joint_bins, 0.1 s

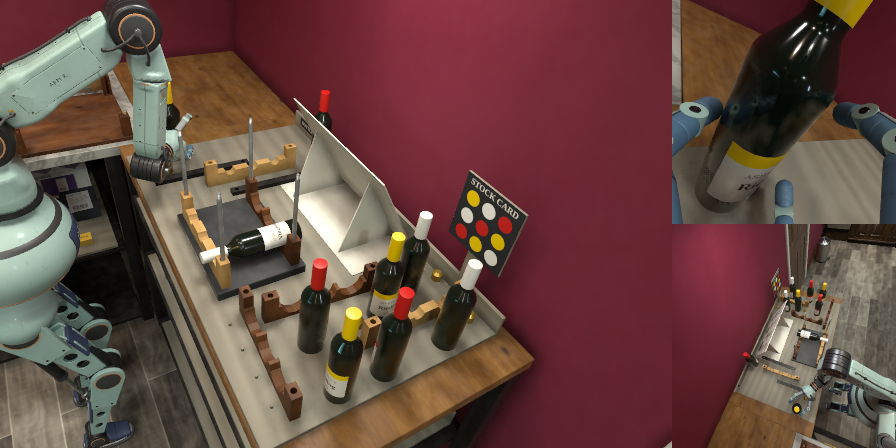R joints 3 48 136 -59 -85 83, 430 191 103, 54 82 -18, 84 -55 0, 97, tips 0 -63 147, 46 27 148, -47 27 148. Torso joints 311. Base. Camera 112 -1079 868, 45 61 -65, 85 -51 11

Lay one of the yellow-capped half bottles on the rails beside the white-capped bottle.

128 128 128 128 128 128 136 128 128 128 123 125 128 133 126 128 128 128 128 128
